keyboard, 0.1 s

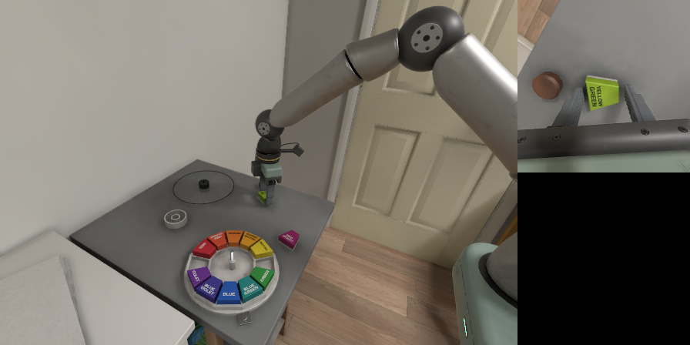R 35 457 645, 0 100 0, 27 0 -96, 54. Base. Camera 1302, 1 51 86, 100 -3 0

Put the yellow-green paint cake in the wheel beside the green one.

> x17
